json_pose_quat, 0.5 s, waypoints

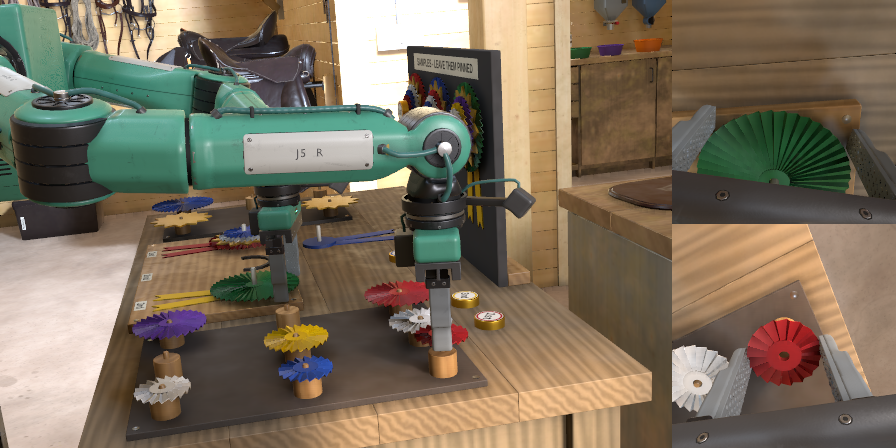R 629 -624 942, 0 0 -100, -27 -96 0, 57. L 490 -280 909, 0 0 -100, -26 -97 0, 110. Base. Camera 401 -1429 1281, 14 96 -24, 98 -17 -8
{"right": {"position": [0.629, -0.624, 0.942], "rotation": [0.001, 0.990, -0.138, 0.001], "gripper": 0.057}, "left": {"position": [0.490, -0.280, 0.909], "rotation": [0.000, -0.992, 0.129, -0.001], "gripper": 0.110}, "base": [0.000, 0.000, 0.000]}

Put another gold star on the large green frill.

{"right": {"position": [0.614, -0.573, 0.965], "rotation": [0.002, 0.990, -0.140, 0.002], "gripper": 0.052}, "left": {"position": [0.500, -0.256, 0.959], "rotation": [-0.001, -0.991, 0.133, -0.003]}}
